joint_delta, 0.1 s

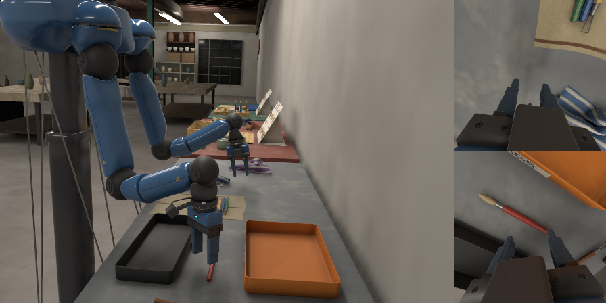R joints 32 9 106 0 -113 -71, 425 -426 854, 3 -1 -100, 64 -77 3, 62. L joints 6 9 110 1 -109 -96, 504 259 882, 17 0 -99, -99 0 -17, 42. Torso joints 668. Base. Camera 517 -1359 1342, -4 97 -22, 100 5 4

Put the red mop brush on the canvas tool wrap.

R495499498501507425495 B500500500
